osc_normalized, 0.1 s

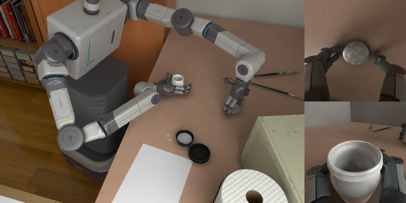R 537 136 847, 46 87 -20, 89 -46 3, 62, tips 0 -42 145, 12 38 146, -12 36 146. L 800 118 837, 0 -1 -100, 26 96 -1, 81, tips 0 50 145, 12 -49 146, -12 -49 146. Camera 919 -801 1728, -36 60 -71, 85 53 1

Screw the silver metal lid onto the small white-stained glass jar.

[-0.003, -0.001, 0.000, 0.000, 0.000, 0.000, -0.05, 0.000, 0.000, 0.000, 0.000, 0.000, 0.000, 0.000, 0.000, 0.000, 0.000, 0.000, 0.000, 0.000, 0.000, 0.000, -0.30, 0.000, 0.000, 0.000, 0.000, 0.000, 0.000, 0.000, 0.000, 0.000]
